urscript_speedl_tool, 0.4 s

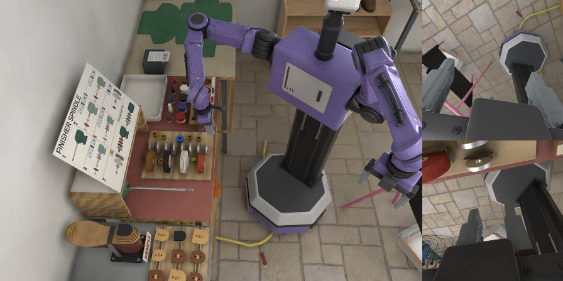R -44 1197 902, 21 98 -4, 7 3 100, 31. L 420 854 422, 0 100 0, -73 0 69, 94. Camera 1347, -3 82 57, 100 4 0

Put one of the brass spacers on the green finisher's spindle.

speedl(in_tool([0.145, 0.067, 0.104, 0.06, -0.09, 0.42]), a=5) # right
rq_move(171) # right
speedl(in_tool([0.000, 0.000, 0.000, 0.00, 0.00, 0.00]), a=5) # left
rq_move(0) # left
